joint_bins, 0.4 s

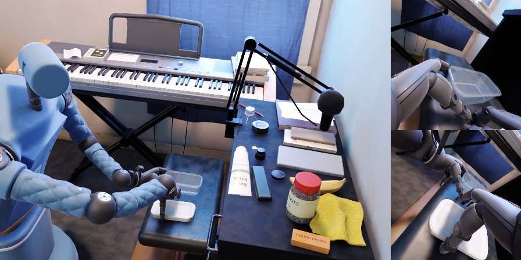R joints 99 3 -96 63 -84 42 147, 649 108 483, 0 0 -100, 9 100 0, 96, tips 17 -19 119, 29 108 123, 6 112 122, -19 112 118. L joints 35 26 -45 107 -46 -85 158, 649 250 489, 90 -7 -44, -8 -100 0, 96, tips 17 13 122, 29 -106 124, 6 -107 124, -13 -40 66. Torso joints 23. Camera 798 -1119 1568, -4 86 -51, 99 8 6

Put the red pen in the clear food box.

128 128 128 128 128 128 128 255 128 129 128 128 128 128 128 128 128 128 128 128 118 133 128 142 123 123 127 255 128 128 128 128 128 128 128 128 128 128 128 128 128
